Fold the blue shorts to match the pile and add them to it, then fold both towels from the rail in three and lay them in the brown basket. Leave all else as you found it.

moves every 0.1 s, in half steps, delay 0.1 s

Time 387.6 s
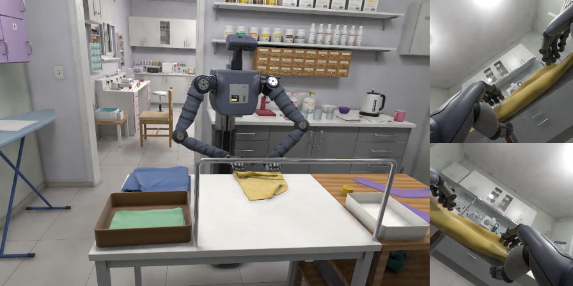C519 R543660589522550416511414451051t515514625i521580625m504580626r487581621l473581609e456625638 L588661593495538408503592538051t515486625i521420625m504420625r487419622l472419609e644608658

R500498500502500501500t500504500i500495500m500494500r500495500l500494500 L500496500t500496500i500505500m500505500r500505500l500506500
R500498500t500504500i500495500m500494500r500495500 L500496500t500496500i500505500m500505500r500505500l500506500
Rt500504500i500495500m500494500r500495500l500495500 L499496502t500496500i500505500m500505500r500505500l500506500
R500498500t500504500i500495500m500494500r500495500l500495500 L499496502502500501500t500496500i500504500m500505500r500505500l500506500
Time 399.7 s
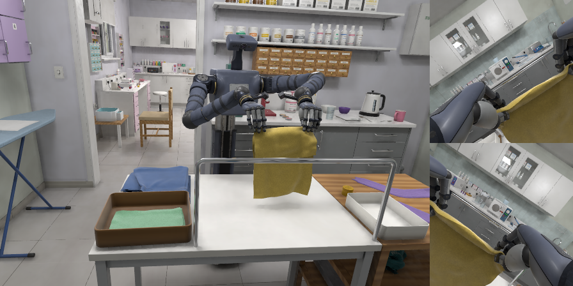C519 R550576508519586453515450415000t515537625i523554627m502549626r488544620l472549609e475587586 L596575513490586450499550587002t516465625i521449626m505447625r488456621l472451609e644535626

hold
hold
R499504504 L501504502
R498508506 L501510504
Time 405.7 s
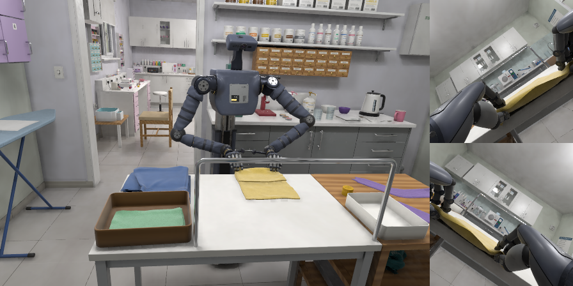C519 R543655592521560423513420442000t515538625i523555627m502550626r488544620l472549609e451625648 L588655593494559420501580559002t516464625i521448626m505446626r488455621l472451609e654601665

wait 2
Rt504532485l500501500 Lt503466484m499511495
R498502499t503521491i497489495m502497497r499507502l499507501 L502502501t501478491i499508496m499504497r499494501l498494501
R498504499t501498499i498507499m502513500r498520503l498518502 Lt499500498i500489500m499490499r499480503l497483502
Rt500481500i499516499m501520500r498529502l500525500 L502502501t499517500i500480500m501481499r498473501l499477501
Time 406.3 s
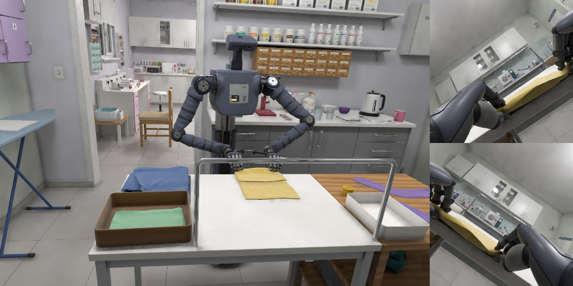C519 R543655592521560423513420442000t515538625i523555627m502550626r488545620l472550609e451625648 L588656593494559420501580559002t516464625i521447626m503446626r488454621l472450609e654601665

R500502500499500498500t500478500i499518498m501519499r500522501l501521499 L500502500498500499500t498520500i500482500m501483500r500478500l502478499
R501502498t500480500i500516499m501513499r502510499 L500502500t499519500i500483499m500485500r501490498
R501502498t500493500i500507500m501508500r501506499l501506499 L500502500t500507499i500493499m500494499r501494499l502493499
R500502500m501505500 Lt500501500m500497500
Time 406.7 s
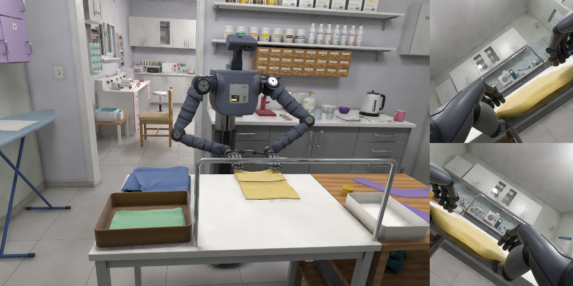C519 R543656591522559422512419442039t515519624i521574625m503571625r487572622l472575610e452625648 L588656593494559419501581559039t515481625i521427626m504427626r487427622l472425610e654601665

R500504500t500502500i500499500 L500502500
Rm500501500r500501500 Lt500499500i500501500
R500502500 Lm500501500
L499500502
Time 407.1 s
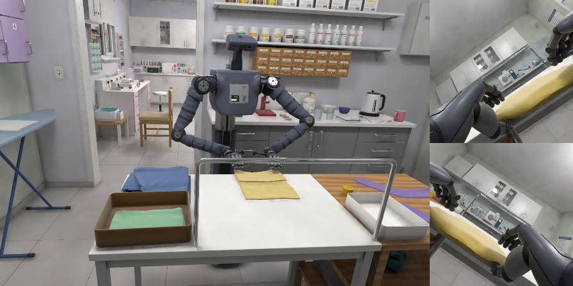C519 R543657591522559422512419442043t515518624i521575625m504575625r487576622l472578609e452625648 L588657593494559419501581559044t515483625i521424625m504424626r487424622l472422610e654601665

hold
L500502500
hold
hold
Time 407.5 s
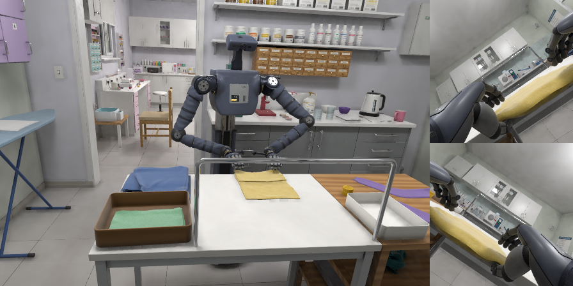C519 R543657591522559422512419442042t515518624i521575625m504576625r487576622l472578609e452625648 L588657593494559419501581559042t515482624i521425625m504425625r487424622l472422610e653601665

R499500512 L499498512502502501500
R497500526502500501500 L497496524
R496498536504500501500 L496496534504500501500e508496509
R496494536506500502500 L498494537506500502500
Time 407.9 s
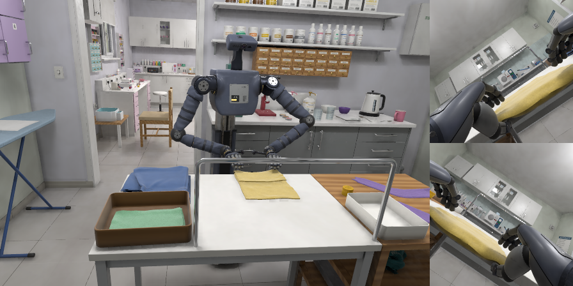C519 R542657594522560423512420442042t515518624i521575625m504576625r487576622l472578609e451625650 L588657596493560420502580560042t515482624i521425625m504425625r487424622l472422610e654601666

R497480524512502501500 L497480524512500501500
R500464508518502501500 L499464512518500501500
R500448500522500502500e485492496 L499448502522500502500
R500436492524498503500e489492488 L502438494524500503500
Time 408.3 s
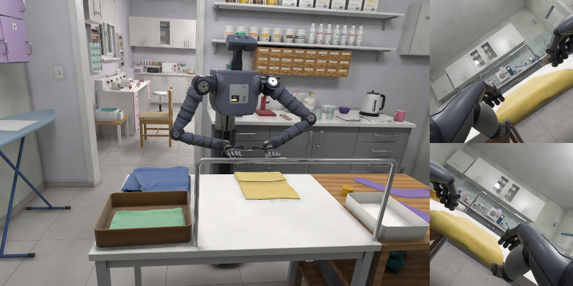C519 R542653600520566428512425435042t515518624i521575625m504576625r487576622l472578609e449625653 L587652602493566426501575567042t515482624i521425625m504425625r487424622l472422610e658597669

R502434478522500502500e499496483 L502432480522500502500
R504438464520500502500 L503436468520500502500
R505448454520500502500 L504450457520500502500
R504462449520500502500 L503464453520500502500e509460467
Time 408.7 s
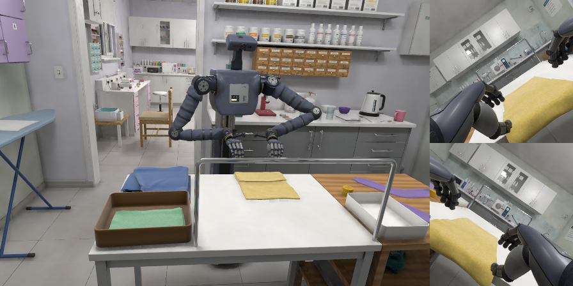C519 R542641597519577439514437424042t515518624i521575625m504575625r487576622l472578609e448624649 L587641599492577436499564577042t515482624i521425625m504425625r487424622l472422610e664587668

R505478445518500503500 L504476449518502501500e503462461
R505486441516500503500 L505484445516502503500
R505490439515500500500 L507490442516500503500
R506492435515500500500e517492447 L506492437516498501500
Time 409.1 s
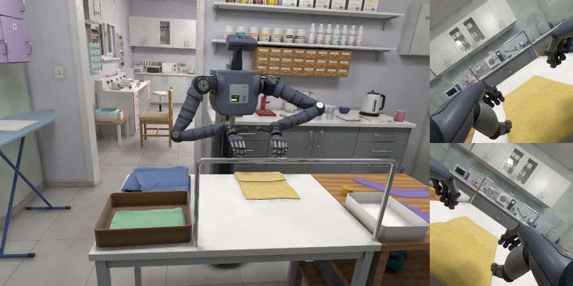C519 R543634584518586453515450415042t515518624i521575625m504575625r487576622l472578609e452624640 L588634588490586450499550586042t515482624i521425625m504425625r487424622l472422610e665579661

R507492431516500503500e519488443 L507494433516500501500
R506494429516500501500e522486446 L507494431516500501500
R506496429516500501500e521486450 L507494431516500503500
R506496429516500503500e523484450 L507496431516500503500
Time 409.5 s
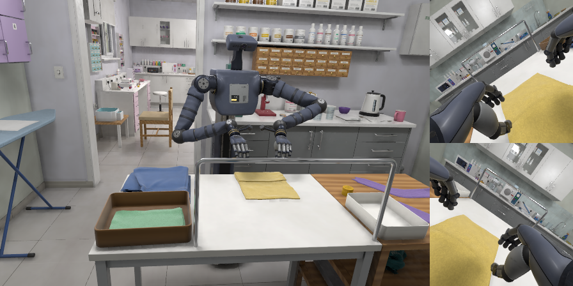C519 R545633571517591462515459410042t515518624i521575625m504575625r487576622l472578609e457622628 L590633575490591460499541591042t515482624i521425625m504425625r487424622l472422610e663573651

R507494431516500503500e525482451 L507496433515500500500
R507498433515500500500e524482455 L506498435515500500500
R506502435513500499500 L506502437514500502500
R506506437512500501500 L508504438512500501500
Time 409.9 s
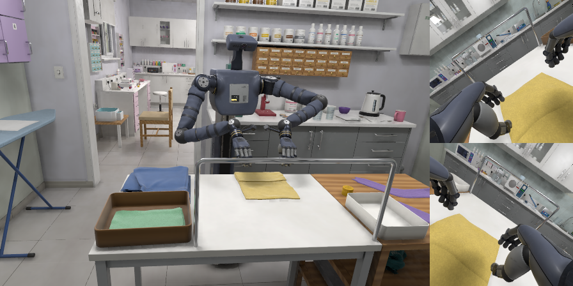C519 R546632556516595474516471406042t515518624i521575625m504575625r487576622l472578609e462618618 L591632561489595471499529596042t515482624i521425625m504425625r487424622l472422610e658567641

R505512439512500501500 L507512440512500501500e469480458
R507518440512500501500 L507518440512500501500e465480456
R507524440512500501500 L509524440512498501500e459488455
R507528440512500501500 L509528440513498499500
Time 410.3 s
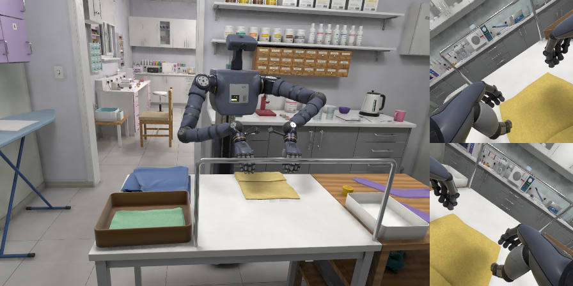C519 R548635541515598485516482403042t515518624i521575625m504575625r487576622l472578609e467614610 L593635546487598482498518598042t515482624i521425625m504425625r487424622l472422610e651563632

R506532443511500499500 L508532442513500499500
R505532445510502501500 L507532446510500501500
R505530454508500500500 L507530454508500500500
R505526462506500500500 L507526462508500500500
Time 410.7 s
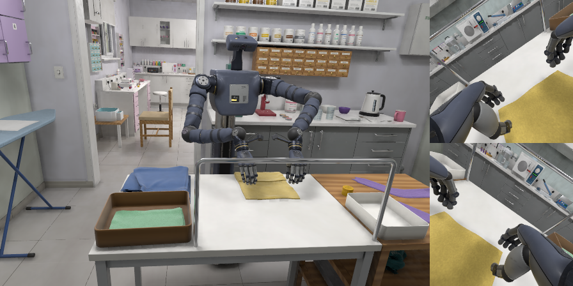C519 R549642529514599494516492402042t515518624i521575625m504575625r487576622l472578609e474611604 L594642533487599491498508600042t515482624i521425625m504425625r487424622l472422610e641562623

R504520472506500500500 L506520471
R503512482504500501500 L504512480502500501500e473506484
R502506492 L501506490502500501500
R501502498
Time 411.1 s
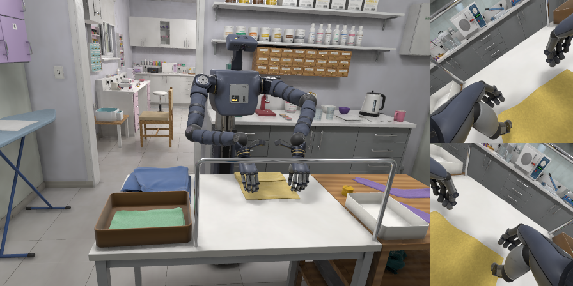C519 R550647522514599499516497401042t515518624i521575625m504575625r487576622l472578609e479609601 L595647527486599496498504600042t515482624i521425625m504425625r487424622l472422610e633564618

hold
hold
R500506506500502500500 L502506507500498500500
R501512513 L502512513
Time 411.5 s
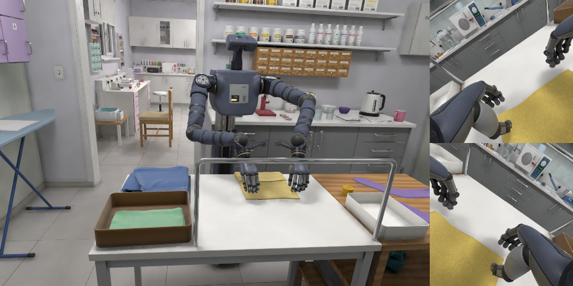C519 R550647522514599499516496401042t515518624i521575625m504575625r487576622l472578609e479609601 L595647526486599496498504600042t515482624i521425625m504425625r487424622l472422610e632564618

R502516515500502500500 L502516515500496500500
R502516513 L501516513
R502514509500502500500 L501518511502498501500
R500516506502504501500 L502518507502496501500
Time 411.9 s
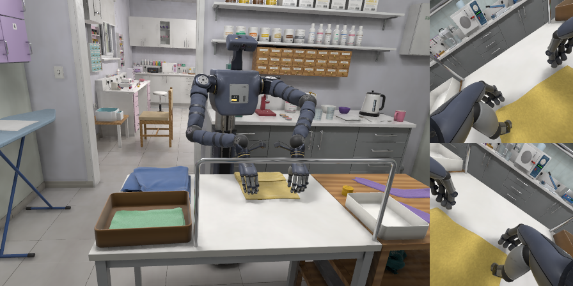C519 R550650524514599498515496401042t515518624i521575625m504575625r487576622l472578609e479611603 L596650529486599496496504600042t515482624i521425625m504425625r487424622l472422610e633565619

R501518504 L501516504
R501518504 L499516502500498500500
R501518502 L499518502
R500518500 L499518502
